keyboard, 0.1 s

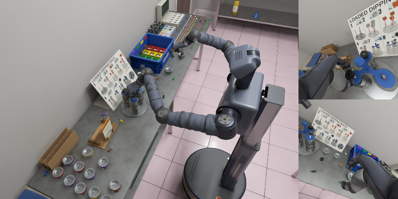R 164 992 1322, -5 100 -8, -86 0 50, 42, tips 15 18 125, 24 75 126, 6 75 125, -10 40 66, -22 39 60. L -154 1099 1050, 0 100 2, 99 0 17, 25, tips 14 -27 124, 25 -66 126, 7 -68 126, -10 -43 56, -22 -41 51. Base. Camera 1305, -3 74 67, 100 4 0

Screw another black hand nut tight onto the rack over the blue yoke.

L> f1 x15
